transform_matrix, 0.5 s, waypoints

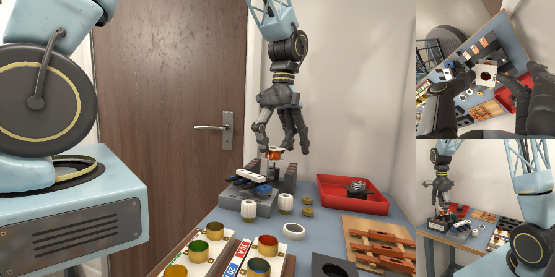R 603 55 133, -12 1 -99, 98 -13 -12, 41, tips 0 -33 176, 30 94 176, 0 31 178, -30 96 176. Camera 88 -397 264, 53 83 -17, 84 -54 0
matrix: 0.131 0.985 -0.116 0.603 0.991 -0.131 0.012 0.055 -0.004 -0.116 -0.993 0.133; gripper: 0.041; thumb: 0.000 -0.033 0.176; index: 0.030 0.094 0.176; middle: 0.000 0.031 0.178; ring: -0.030 0.096 0.176

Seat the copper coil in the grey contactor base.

matrix: 0.157 0.981 -0.117 0.603 0.988 -0.156 0.018 0.056 -0.001 -0.118 -0.993 0.106; gripper: 0.026; thumb: 0.000 -0.026 0.174; middle: 0.000 0.019 0.174
